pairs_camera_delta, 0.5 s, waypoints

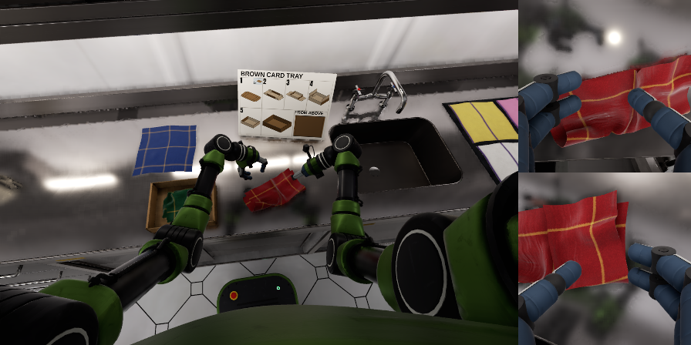R 167 9 945, -27 28 92, 85 -38 36, 40, tips 0 -29 145, 12 28 147, -12 28 146. L -15 -1 962, 25 48 84, 92 -38 -5, 40, tips 0 29 145, 12 -28 146, -12 -28 146. Base. Camera 928, 0 -48 -88

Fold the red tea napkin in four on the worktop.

R: position x=-13 y=-6 z=+8 rotation rx=+0.7 ry=-0.1 rz=+0.0 grip=-1 thumb thumb_x=+0 thumb_y=+0 thumb_z=+0 index index_x=+0 index_y=-1 index_z=+0 middle middle_x=+0 middle_y=+0 middle_z=+0 | L: position x=-1 y=+9 z=+1 rotation rx=+3.3 ry=-3.9 rz=-1.1 grip=-1 thumb thumb_x=+0 thumb_y=+0 thumb_z=+0 index index_x=+0 index_y=+0 index_z=+0 middle middle_x=+0 middle_y=+0 middle_z=+0 | base forward=+0 left=+0 turn_left=+0.0
